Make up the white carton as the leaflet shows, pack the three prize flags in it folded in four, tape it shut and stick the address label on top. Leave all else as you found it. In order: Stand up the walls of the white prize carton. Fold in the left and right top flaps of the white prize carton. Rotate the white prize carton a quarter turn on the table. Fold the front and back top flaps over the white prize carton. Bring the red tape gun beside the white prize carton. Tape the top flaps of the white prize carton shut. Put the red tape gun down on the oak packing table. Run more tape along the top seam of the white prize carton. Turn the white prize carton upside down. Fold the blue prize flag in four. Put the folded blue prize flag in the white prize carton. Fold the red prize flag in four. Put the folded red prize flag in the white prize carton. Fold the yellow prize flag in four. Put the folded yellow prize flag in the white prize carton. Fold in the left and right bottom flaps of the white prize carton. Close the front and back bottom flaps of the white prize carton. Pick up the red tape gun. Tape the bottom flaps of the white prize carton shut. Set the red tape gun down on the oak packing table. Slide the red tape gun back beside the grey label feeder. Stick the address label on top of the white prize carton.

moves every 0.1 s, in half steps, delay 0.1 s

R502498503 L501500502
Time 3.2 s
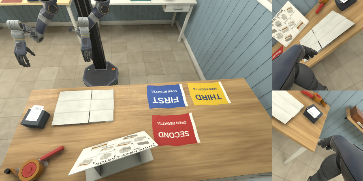C557 R302686432500600500507500400096t515488623i521606624m504606625r487607622l472604602e279689510 L405686449500600500493500600096t515512623i521394624m504394625r487393622l472396602e378686525

B503501500
L502498503 B511503500
B522505500
B533507500
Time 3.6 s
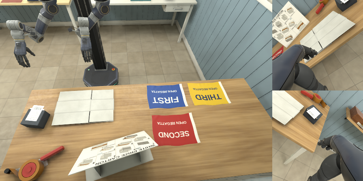C557 R302686430500600500507500400096t515488623i521606624m504606625r487607622l472604602e280689508 L406686447500600500493500600096t515512623i521394624m504394625r487393622l472396602e378686523

B541509500
B547511500
B551512500
B553512500
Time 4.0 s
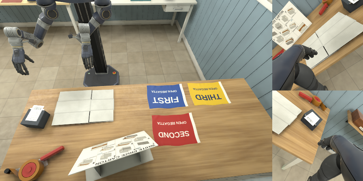C557 R308687410500600500507500400096t515488623i521606624m504606625r487607622l472604602e285689491 L412687427500600500493500600096t515512623i521394624m504394625r487393622l472396602e383686505

B552512500
R500498503 B549511500
B544510500
B536508500
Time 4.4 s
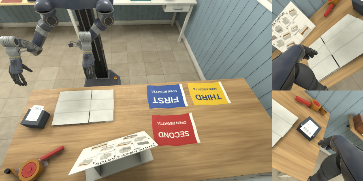C557 R315687388500600500507500400096t515488623i521606624m504606625r487607622l472604602e291689468 L418687405500600501493499600096t515512623i521394624m504394625r487393622l472396602e390686483

B527506500
B517504500
hold
hold
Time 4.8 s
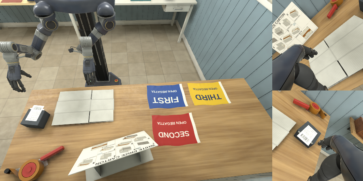C557 R318687377500600501507501400096t515488623i521606624m504606625r487607622l472604602e295689456 L421687395500600501493499600096t515512623i521394624m504394625r487393622l472396602e394686471

hold
hold
hold
hold
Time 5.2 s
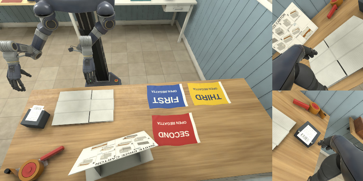C557 R318686378500600500507500400096t515488623i521606624m504606625r487607622l472604602e295689456 L421686395500600500493500600096t515512623i521394624m504394625r487393622l472396602e394686470

hold
hold
hold
hold
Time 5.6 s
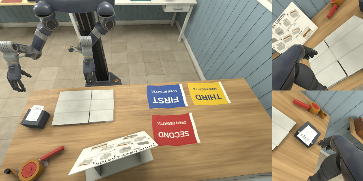C557 R318686378500600500507500400096t515488623i521606624m504606625r487607622l472604602e295689456 L421686395500600500493500600096t515512623i521394624m504394625r487393622l472396602e394686470

Lt501500500i500499500
Lt520488503i501493497m500496500r500499500
Lt550458495i502483492m500486497r499491497l499498499
Lt558429477i504469479m500466488r498484494l495492495
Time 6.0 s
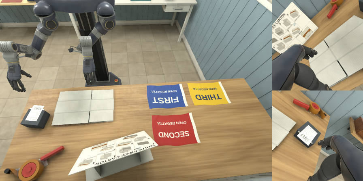C557 R318686378500600500507500400096t515488623i521606624m504606625r487607622l472604602e295689456 L421686395500600500493500600096t528506625i522392623m504391625r487392621l472396602e394686470

Lt532413458i504471478m500466485r496471483l491486489
Lt492424457i503481484m500473483l491486486
Li502491491m500486488r498486489l494491490
Lt482480488i501495495m500492492r499491491
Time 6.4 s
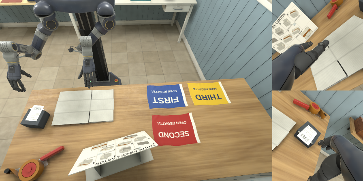C557 R318686378500600500507500400096t515488623i521606624m504606625r487607622l472604602e295689456 L421686395500600500493500600033t564403578i526361602m504350606r483362604l462381591e394686470

Lt491494497i501497496r499493493l498497496
Rt501500500i500501500 Li500500499
Rt520512503i501507497m500504500r500501500 Lt498499500i500500499
Rt550542495i502517492m500514497r499509497l499502499 Li501496495
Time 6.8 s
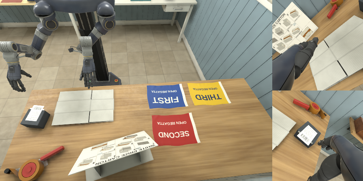C557 R318686378500600500507500400096t516488623i521606624m504606625r487607622l472604602e295689456 L421686395500600500493500600028t556397575i526361603m504346602r483355598l461381590e394686470

Rt558571477i504531479m500534488r498516493l495508495 Lt500499499
Rt532587458i504529478m500533485r496529483l491514489
Rt493576456i503519484m501527483l491514486 Lt501500499
Rt478546472i502509491m501514488r497519485l494509490 Li500497496
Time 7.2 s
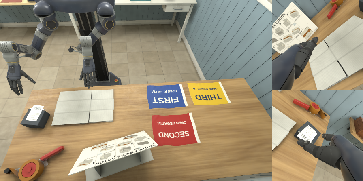C557 R318686378500600500507500400052t579571594i525635606m504642613r484631610l465615595e295689456 L421686395500600500493500600028t556396574i527359601m504346602r483355597l461381590e394686470

Rt482521487i501505495m500508492r499509491
Rt492507496i501503496r499505494l498503496 Lt499500500
Rt496502500i500500499
Rt498501500i500500499 L502498499498500501500
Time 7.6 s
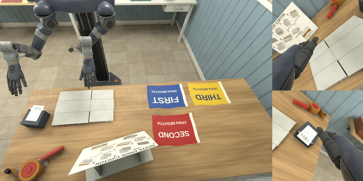C557 R318686378500600500507500400028t557604574i526640601m504653602r482644598l461619590e295689456 L421686395500600500493500600028t556396574i526359601m504346602r483355597l461381590e394686470

Ri500504495 L501492494497500502500
L502486489495498504500e505500486
Rt499500500i501505494 L499482483492498506500e513504480
L499478476489498508500e516506478
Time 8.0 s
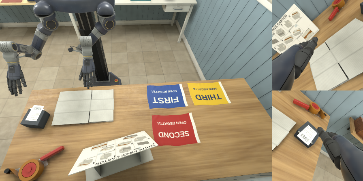C557 R318686378500600500507500400028t556604574i526640601m504653602r482645597l461619590e295689456 L421684393498600497492502600028t555396574i526359601m504346602r483355597l461381590e394686469

L499470468484498509500l499497497e518504474
L499464466483500511500e521504469
L498458461483500513500e525504463
L498454458481498515500l500498497e530504460
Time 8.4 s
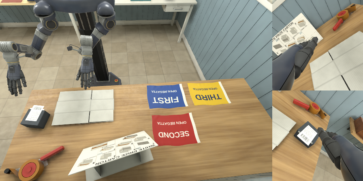C557 R318686378500600500507500400028t555604574i527641601m504653602r482645597l461619590e295689456 L420676383489598485491514599028t555396574i526359601m504346602r483355597l460378587e400687461

L498452458479500516500l500498497e534506459
L497448457481502517500e540506457
L497446457481502517500e547504456
L497448460481502517500e553506457
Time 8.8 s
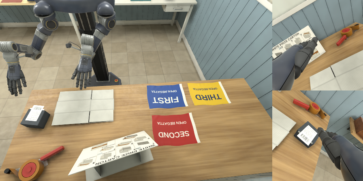C557 R318686378500600500507500400028t555604574i527641601m504653602r482645597l461619590e295689456 L418666374479594472489526596028t555396574i526359601m504346602r483355597l461379587e406688453

Rl499503497 L495452464483504521500e560508460
L495456466486506521500e565506460
L495462471489508521500e571506464
Rl500502497 L495470474493508520500e576504467
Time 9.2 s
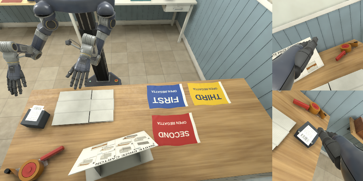C557 R318686378500600500507500400028t555604574i527641600m504653602r482645597l460621587e295689456 L416655365465586463488535593028t555396574i526359601m504346602r483355597l461379587e419689444

Rl500502497 L497480477499508521500e581504474
L501492482503510523500e583504480
L505504486508508524500e586504487
L508514491514506525500e591502494
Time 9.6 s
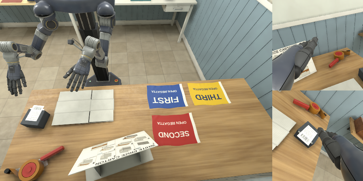C557 R318686378500600500507500400028t555604574i527641600m504653602r482645597l461621587e295689456 L415652359447579468488531594028t555396574i526359600m504346602r483355597l461379587e441690437

L515524496519506525500e591502501
L522536499526504528500e589502508
L527542502530500530500e588500516
L533548507533498530500e584500524
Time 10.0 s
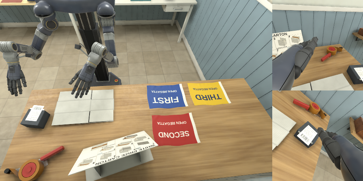C557 R318686378500600500507500400028t555604574i527641600m504653602r482645597l461621587e295689456 L417658359433572481487513598028t555396574i526359600m504346602r483355597l461379587e456690437

L538552511536496531500e580500529
L544554514540492532500e577498535
L551554517541488534500e572498541
L553554520541486534500e566498543
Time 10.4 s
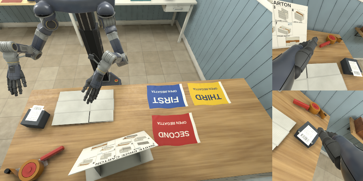C557 R318686378500600500507500400028t555604574i527641600m504653602r482645597l461621587e295689456 L426670362418557497483480597028t555396574i526359600m504346602r483355597l461378587e474690444

L554552522542484536500e560498545
L554548522542482536500e554496547
L555546523541480534500e546494548
L555544523538480534500e542496548
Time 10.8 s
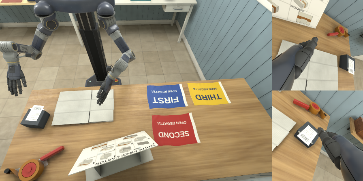C557 R318686378500600500507500400028t555604574i527641600m504653602r482645597l461621587e295689456 L437681366405532499481446582028t555396574i526359600m504346602r483355597l461378587e488690455

L554540524535480533500e535496546
L553534523533480530500e531496544
L547532522532480529500l499498497e526496541
Ri500499500 L543528520528480527500e521496537
